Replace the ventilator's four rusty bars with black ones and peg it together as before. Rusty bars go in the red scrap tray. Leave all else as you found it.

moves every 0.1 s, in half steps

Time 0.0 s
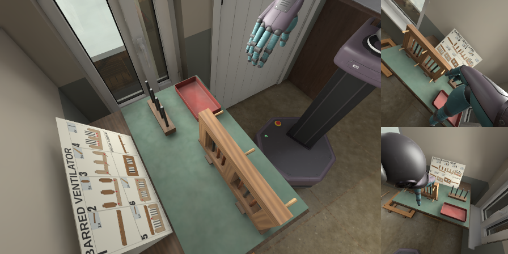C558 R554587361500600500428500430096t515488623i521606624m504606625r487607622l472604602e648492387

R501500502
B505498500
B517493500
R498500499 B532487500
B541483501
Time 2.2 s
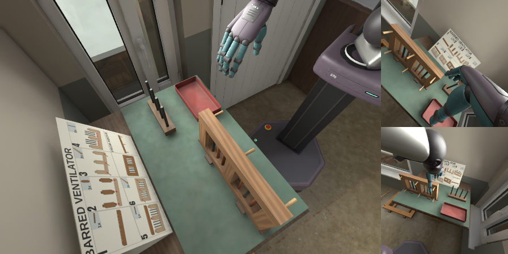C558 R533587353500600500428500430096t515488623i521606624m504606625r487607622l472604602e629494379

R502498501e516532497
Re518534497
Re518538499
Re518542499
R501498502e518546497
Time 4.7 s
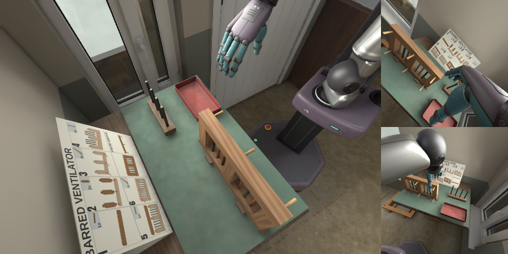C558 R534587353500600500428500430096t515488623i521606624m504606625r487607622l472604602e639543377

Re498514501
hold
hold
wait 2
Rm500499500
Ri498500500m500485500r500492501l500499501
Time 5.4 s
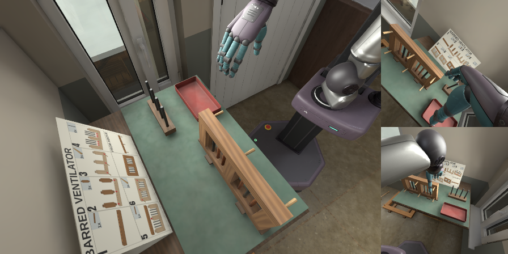C558 R534587353500600500428500430096t515488623i521606624m504606625r487607622l472604602e638544377

Ri496500500m500453485r500462496l502480507
Ri495500500m501445465r502437471l505448498
Rm502458453r502446450l507437471
Ri498500500m502482464r502473451l505458452
Rr501495472
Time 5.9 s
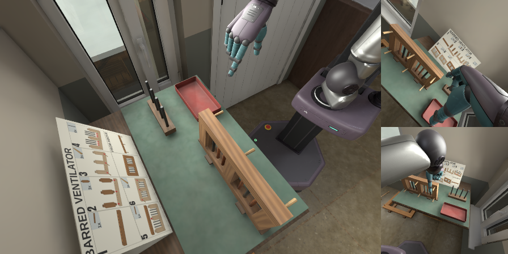C558 R534587353500600500428500430072t515488623i516604624m506544577r489540572l479537570e638544377

Rl500500482
hold
R505500480t500511501i500489501m500500499r500500499l501501498
R511500445
R515500410t500513501i500487500
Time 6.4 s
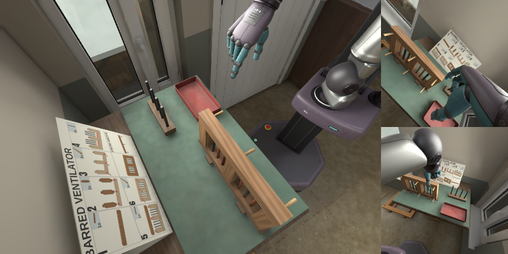C558 R534587348500600500428500430056t515498624i516595625m506544574r490540566l479539560e639544377

R518498391t500510496i499487489
R515500404t500512490i500486484
R512500440t501513483i501489484
Ri502490492
R503498495t501511491i502490497
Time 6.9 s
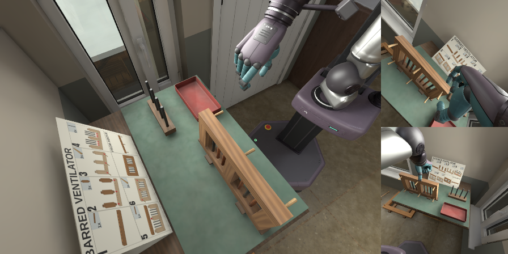C558 R537587333500600500428500430029t516515608i517574608m506544574r490540566l479539560e639544378

Rt500511497i501488500
Rt501510499i500495500
Rt501509499i500495500
Rt500500499i501496498m500500499r500501499l500500499
Rt499497500i500498500m500500501l500499500
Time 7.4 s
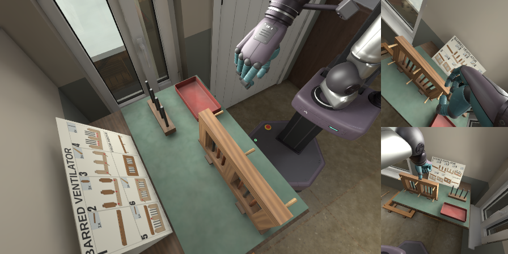C558 R537587333500600500428500430012t517527606i518564607m506544574r490540566l479539559e639544378

R501500504t500499500m500500501
Rt501503501m500500501
Rt501504500r500500501
Rt500505498i501494498m500500499r500500499l500501499
Rt501510496i502489495m500500497r500500497l501500498
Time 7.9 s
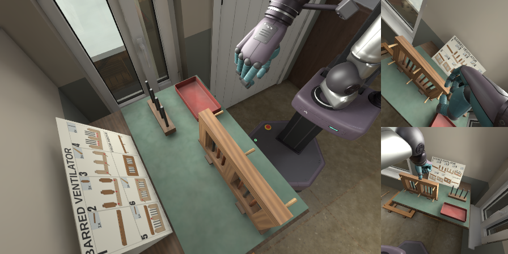C558 R537587333500600500428500430008t517530606i518562607m506543574r490541565l479539559e639544378

Rt500501500i500501500m500501500r500499500l500501500
Rm500500501r500500501l500500501
Rr500500502
R499502502
R497506503498502499500
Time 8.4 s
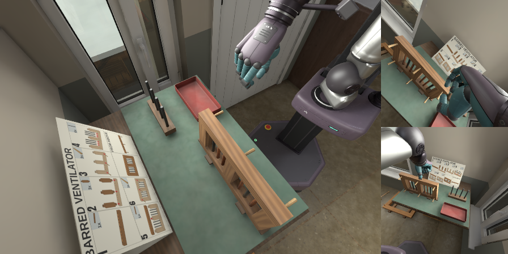C558 R537587333500600500428500430009t518530606i518565608m506544574r490540566l478539560e639544378

R494512502
R492516502497502497500t500499500
R490522503497504497500
R488526503494504495500
R486530502494506495500
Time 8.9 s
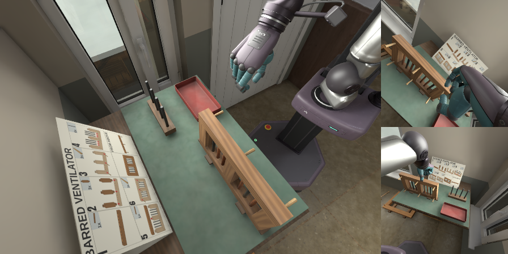C558 R535591333503600497427500432010t518529606i518565608m506543574r490540566l478539560e637544377

R484536503494506495500
R484540503494506495500
R484546503494508495500e485502490
R484548501496508495500e483502484
R484552501496510495500e484502480
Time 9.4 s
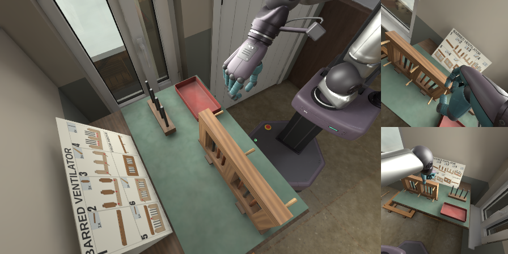C558 R531600333506600494423501436010t518529606i518565608m506543574r490540566l478539560e634545376

R484556501498512494500e483502478
R484554503499512496500e485502477
R487554504499512496500e486502475
R488554503499512498500e490502472
R489550505502514499500e495504470
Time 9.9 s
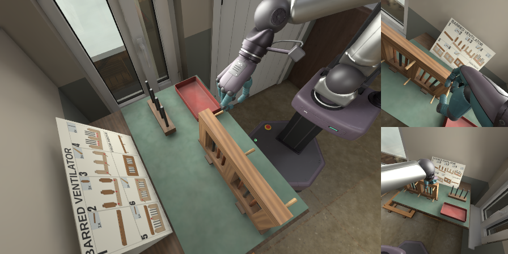C558 R528612334509599492418503443010t518529606i518565608m506543574r490540566l478539560e630545371

R492546507502514501500e499504467
R494540508502514501500e502504466
R495536510503514503500e506504465
R495530510504514505500e509504466
R497524511504514507500e513504467
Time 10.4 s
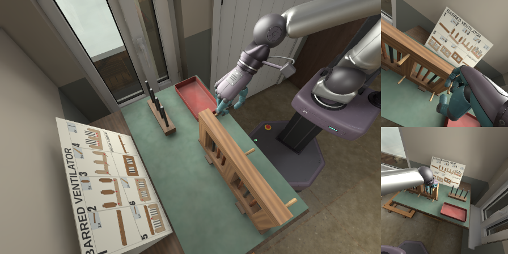C558 R526620335506600493413502451010t518529606i518565608m506543574r490540566l478539560e631546364

R498516513505514509500e518504468
R500510515505514509500e522504468
R500504515503512510500e523504472
R500498515503512512500e524504474
R500494515501512512500e525504478
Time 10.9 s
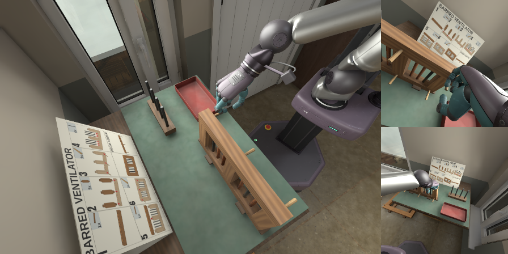C558 R526622338499600496408497460010t518529606i518565608m506543574r490540566l478539560e635547358

R502492514501510510500e525506480
R501490512501510510500e524506482
R501488512501508510500e523504485
R503488510500506508500e521504487
R503488510500506508500
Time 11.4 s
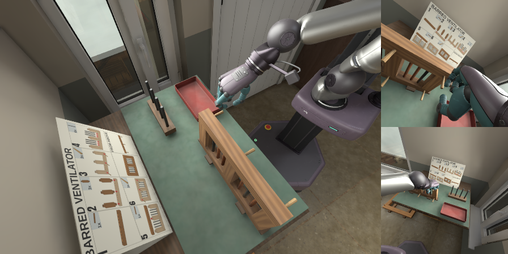C558 R526620340491600497407491466010t518529606i518565608m506543574r490540566l478539560e640548355

R502490508
R502492506499504504500
R502494506
hold
hold
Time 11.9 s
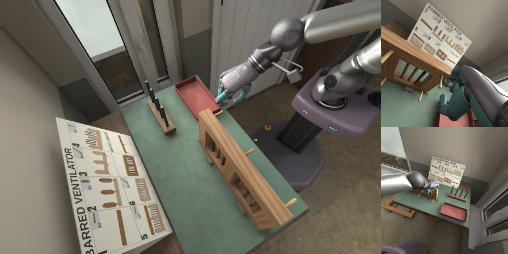C558 R526618341489599497406488468010t518529606i518565608m506543574r490540566l478539560e642548354

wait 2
R501500502500502500500
R501500502500506500500
R502502499499512498500
R502502499499518496500
R502504499498526494500e506520444
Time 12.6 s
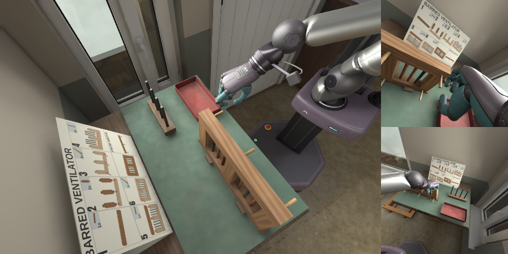C558 R526619341490599497404490475010t518529606i518565608m506543574r490540566l478539560e643549350

R502506499498534494500e509526431
R501508498498542494500e509536418
R503510497499548496500e510548405
R501512498499554498500e509558397
R500514500498560501500e508570393
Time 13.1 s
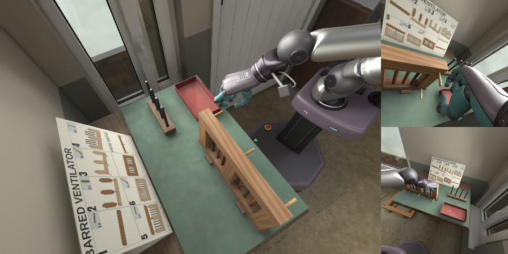C558 R527621340492600499401493507010t518529606i518565608m506543574r490540566l478539560e645557333

R498514501499564504500e506580392
R497514503499566511500e504590394
R495514504498566515500e504596399
R495514506499566519500e499602406
R496512507499562523500e498604415
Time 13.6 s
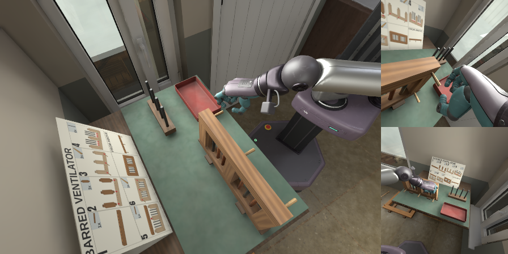C558 R525624340484599503416484552010t518529606i518565608m506543574r490540566l478539560e645575311

R497512509500558527500e497604426
R497510509500552527500e496600437
R495510510502546527500e493594448
R496508507502540527500e492584459
R496506507500534523500
